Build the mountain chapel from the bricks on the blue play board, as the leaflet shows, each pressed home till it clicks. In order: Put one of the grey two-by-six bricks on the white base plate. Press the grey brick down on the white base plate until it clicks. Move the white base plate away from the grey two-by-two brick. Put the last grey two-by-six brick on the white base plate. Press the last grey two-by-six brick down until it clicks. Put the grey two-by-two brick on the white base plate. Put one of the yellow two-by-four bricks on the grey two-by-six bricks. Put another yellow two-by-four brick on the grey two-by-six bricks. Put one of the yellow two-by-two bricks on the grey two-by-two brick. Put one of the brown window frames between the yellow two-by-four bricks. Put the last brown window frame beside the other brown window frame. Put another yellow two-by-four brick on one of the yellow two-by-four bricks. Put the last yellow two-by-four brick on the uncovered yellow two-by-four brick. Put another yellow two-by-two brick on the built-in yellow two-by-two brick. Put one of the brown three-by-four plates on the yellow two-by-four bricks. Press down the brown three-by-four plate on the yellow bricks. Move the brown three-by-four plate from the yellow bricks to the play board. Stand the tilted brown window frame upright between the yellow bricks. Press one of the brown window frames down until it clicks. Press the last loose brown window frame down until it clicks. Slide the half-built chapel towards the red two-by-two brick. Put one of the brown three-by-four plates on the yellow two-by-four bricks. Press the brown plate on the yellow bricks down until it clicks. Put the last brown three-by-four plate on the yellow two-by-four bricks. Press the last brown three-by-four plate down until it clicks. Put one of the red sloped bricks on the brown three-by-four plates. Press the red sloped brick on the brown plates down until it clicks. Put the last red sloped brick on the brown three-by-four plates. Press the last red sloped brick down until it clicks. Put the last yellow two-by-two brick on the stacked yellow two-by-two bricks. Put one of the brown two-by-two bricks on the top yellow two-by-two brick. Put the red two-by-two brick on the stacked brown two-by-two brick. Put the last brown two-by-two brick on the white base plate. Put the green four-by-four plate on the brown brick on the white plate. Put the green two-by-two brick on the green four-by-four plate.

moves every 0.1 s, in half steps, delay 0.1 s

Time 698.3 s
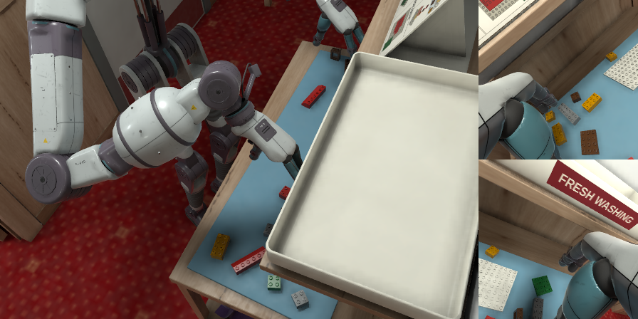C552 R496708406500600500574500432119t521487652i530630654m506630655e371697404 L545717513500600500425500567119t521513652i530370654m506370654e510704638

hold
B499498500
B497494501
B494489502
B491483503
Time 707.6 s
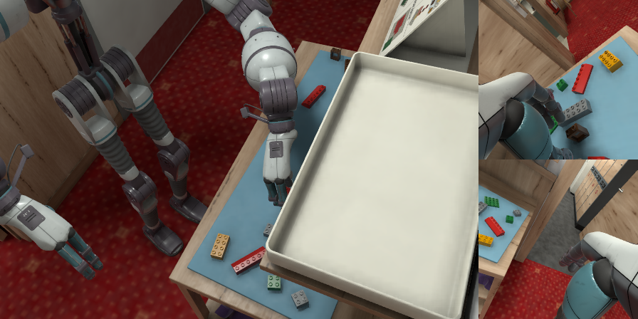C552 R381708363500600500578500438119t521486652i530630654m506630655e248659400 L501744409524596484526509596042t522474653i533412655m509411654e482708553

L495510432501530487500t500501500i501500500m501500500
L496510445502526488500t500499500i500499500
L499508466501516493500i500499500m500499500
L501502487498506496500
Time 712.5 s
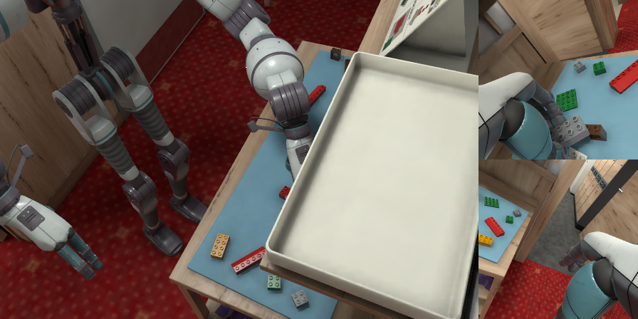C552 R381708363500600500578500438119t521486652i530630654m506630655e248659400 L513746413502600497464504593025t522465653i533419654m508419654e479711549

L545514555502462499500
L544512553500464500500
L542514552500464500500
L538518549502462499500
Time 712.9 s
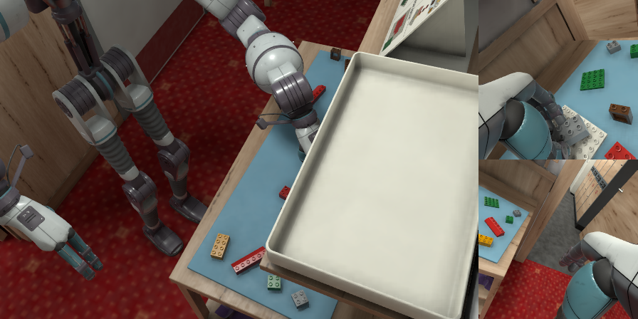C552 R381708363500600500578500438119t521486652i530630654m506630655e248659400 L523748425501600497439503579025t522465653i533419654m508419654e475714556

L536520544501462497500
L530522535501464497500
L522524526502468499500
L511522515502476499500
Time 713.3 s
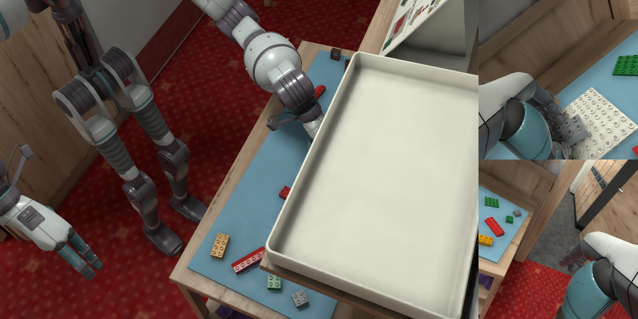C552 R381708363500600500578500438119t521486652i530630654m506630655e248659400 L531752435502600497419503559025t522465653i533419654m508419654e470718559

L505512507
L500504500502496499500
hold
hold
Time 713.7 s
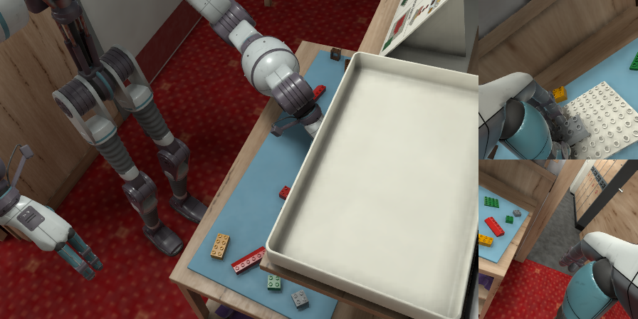C552 R381708363500600500578500438119t521486652i530630654m506630655e248659400 L533755437503600498413503550025t522465653i533419654m508419654e467719558

hold
L499504498499502498500
L499508498
L498512501499500498500
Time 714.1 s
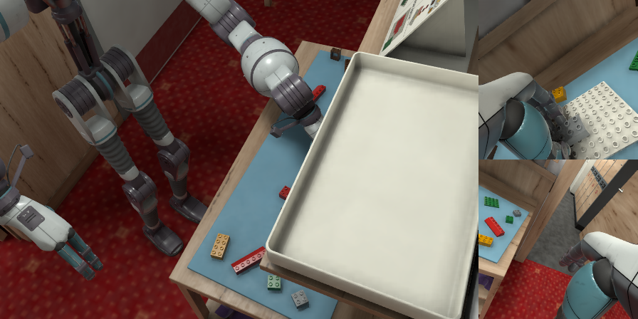C552 R381708363500600500578500438119t521486652i530630654m506630655e248659400 L532755437503600498414504550025t522465653i533419654m508419654e467720558

L497510499499500498500
L499510498
L500508500
L500508500
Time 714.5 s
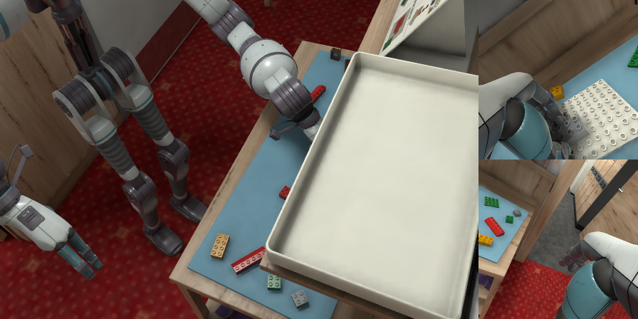C552 R381708363500600500578500438119t521486652i530630654m506630655e248659400 L532757437504600498414505550025t522465653i533419654m508419654e466720558

L500508500
L500508500
L500510500
hold
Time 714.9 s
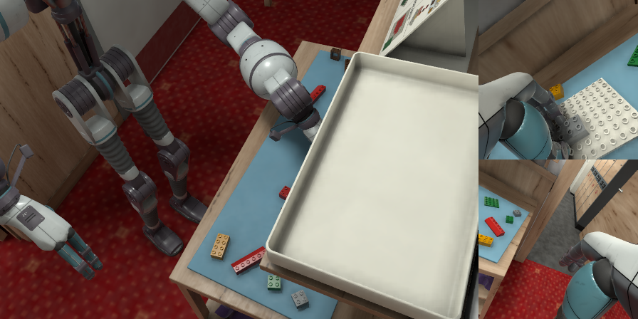C552 R381708363500600500578500438119t521486652i530630654m506630655e248659400 L532758437504600497414505550025t522465653i533419654m508419654e466720558

R502500499 L500510500
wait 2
L500504500t501484496i499509498m500508498
L500498500t500501500i500501500m500501500
L500496500i500499500m500499500
L500494500
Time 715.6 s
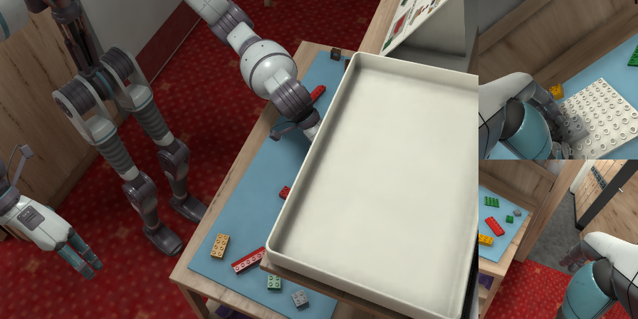C552 R381709363500600500578500438119t521486652i530630654m506630655e248659400 L532758437504600498414505550027t522466653i533418655m508418655e466720558

L500490500t500500499i500499500
L500486500i500499500m500499500e508492503
L500480500t500504500i500495500m500495500
L502472499t500507501i500493500m500492500
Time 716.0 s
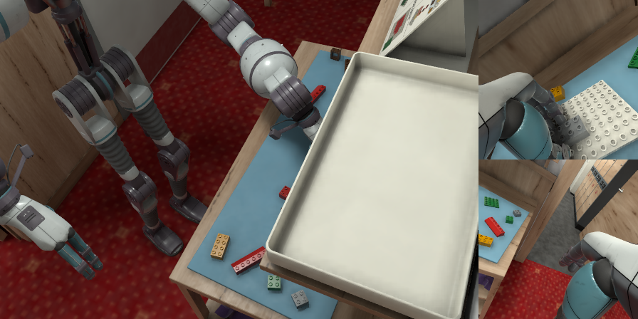C552 R381708363500600500578500438119t521486652i530630654m506630655e248659400 L532755437504600498414505550031t522467652i533416655m508417655e467719559

L502476499t500506501i500495500m500495500
L506482498501500502500
L518492490502500504500
L530500483502500506500m501500500
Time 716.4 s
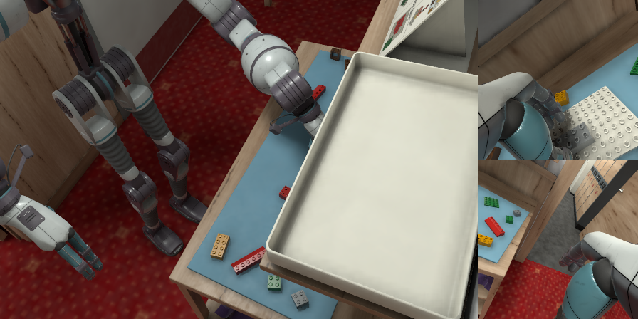C552 R381708363500600500578500438119t521486652i530630654m506630655e248659400 L533751436504600498414504550043t521473653i533411655m508410655e468718558

L532508482502500506500
L524514485504500505500
L514516492
L506516498
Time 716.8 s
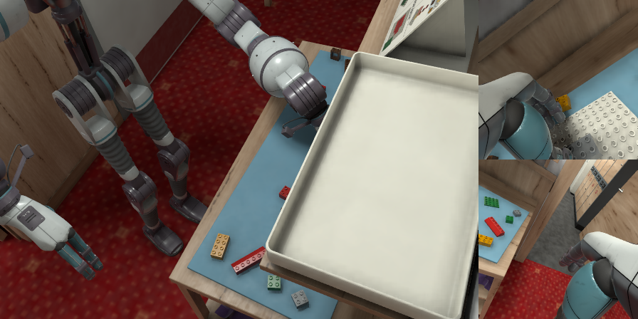C552 R381708363500600500578500438119t521486652i530630654m506630655e248659400 L539753433499600500413499550043t521474653i533411655m509410655e472716551

L501518502
L499524503t500499500
L498530501
L500536500
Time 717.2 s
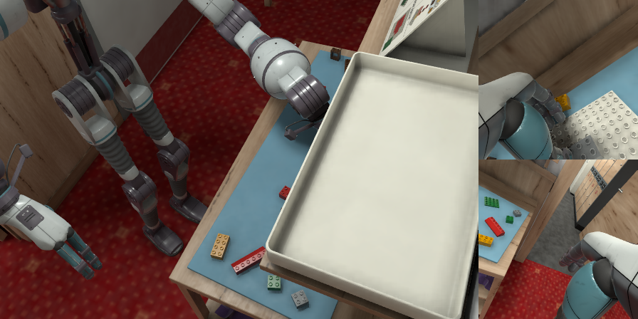C552 R381708363500600500578500438119t521486652i530630654m506630655e248659400 L539754433499600500413499550044t522475653i533411655m509410655e472716551

L503540501
L501546502498500496500t500498500
L501552502t501497501
L501558502t501497501
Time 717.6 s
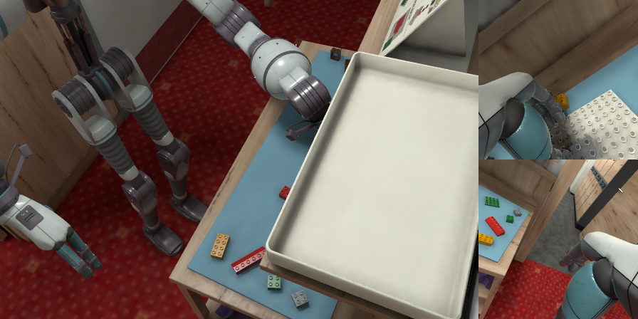C552 R380709363500600500578500438119t521486652i530630654m506630655e248658400 L539754433497600500414497550044t520475652i533411655m509410655e472716550

Lt502497501
L502556504t502496501
L502544504
L503528503t503497502
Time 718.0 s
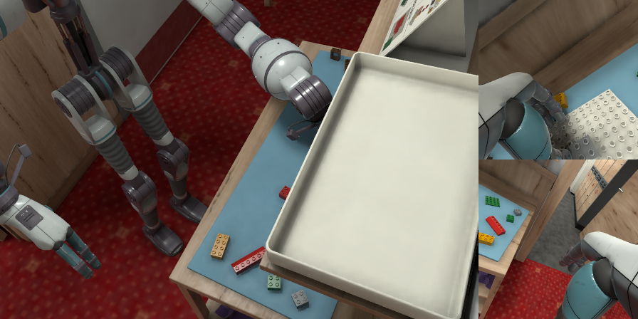C552 R380709364500600500578500438119t521486652i530630654m506630655e248659400 L539755433495600501414495551043t520474652i533411655m509410655e472716549

L503512503e493508520
L503498501
L502492499t502498500
L502490499
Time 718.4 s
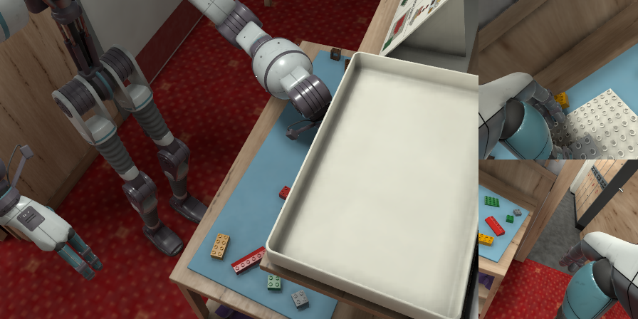C552 R381709363500600500578500438119t521486652i530630654m506630655e248659400 L539754433497600501414496550042t522473654i533411655m509410655e473716551

L500492500t500500499
Lt499502499
hold
Lt499502500
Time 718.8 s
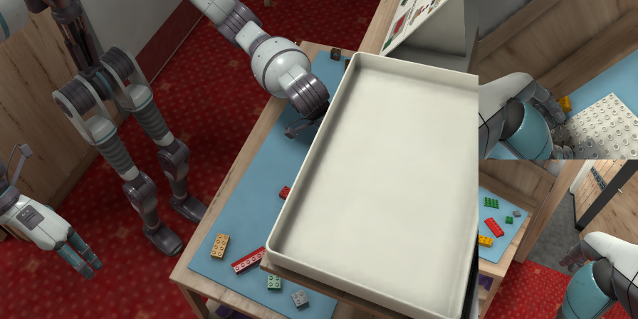C552 R381708363500600500578500438119t521486652i530630654m506630655e248659400 L539752433500600500414500550041t523472653i533411655m509410655e472716551

hold
hold
L499506503
L497508503
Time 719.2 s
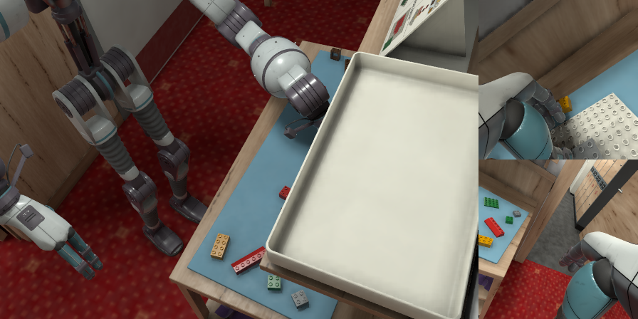C552 R381708363500600500578500438119t521486652i530630654m506630655e248659400 L539752433500600500414500550043t522474653i533411655m509410655e472716551

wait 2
L500504500
hold
L498502501
L498496501
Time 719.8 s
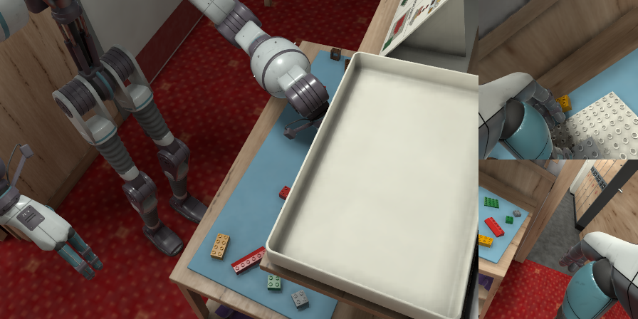C552 R381708363500600500578500438119t521486652i530630654m506630655e248659400 L539753433500600500414500550043t522474653i533411655m509410655e472716552

L500494500
L504498498
L504504498
L504510498
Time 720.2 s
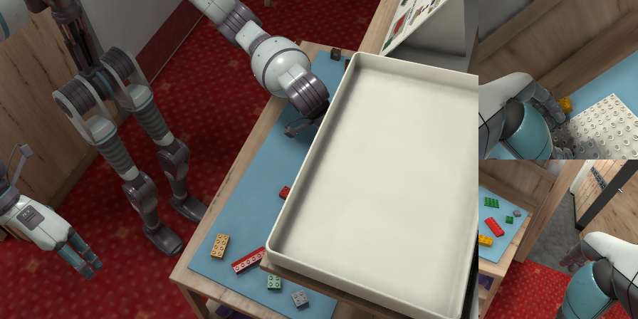C552 R381708363500600500578500438119t521486652i530630654m506630655e248659400 L540752433500600500414500550043t522474653i533411655m509410655e472716551

L504516498
L502518499
L500520500
L498520501
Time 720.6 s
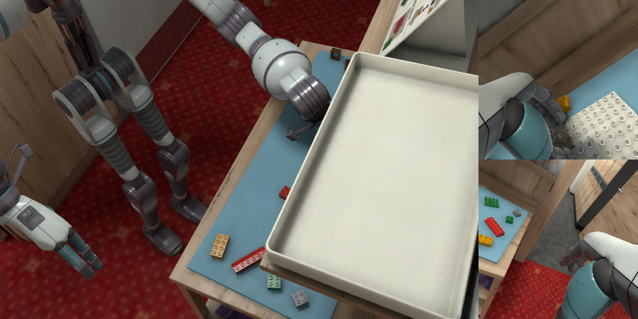C552 R381708363500600500578500438119t521486652i530630654m506630655e248659400 L540754432500600500414500550043t522474653i533411655m509410655e472716551

L498522501
L498530501502500499500t500499500
L501536502
L501542502
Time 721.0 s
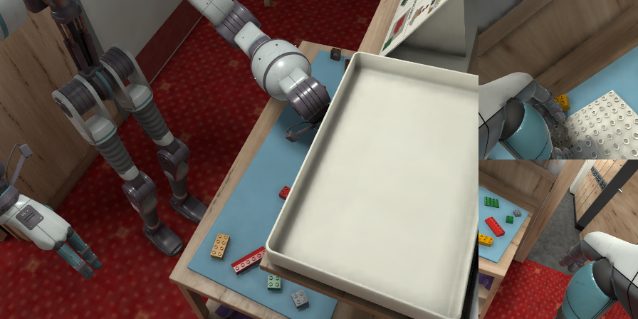C552 R381708363500600500578500438119t521486652i530630654m506630655e248659400 L540755432500600500414500550041t521472653i533411655m509410655e472716550

L501546502
L499552503t501501501
L499556503
L502558504t502502502
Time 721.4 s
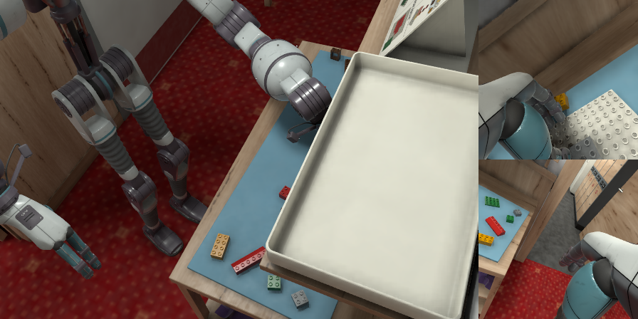C552 R380709364500600500578500438119t521486652i530630654m506630655e248658400 L540756432498600501414498551041t520472652i533411655m509410655e472716549

L502552504
L502538504t503503502
L502522504t503504502
L503506501t503505502
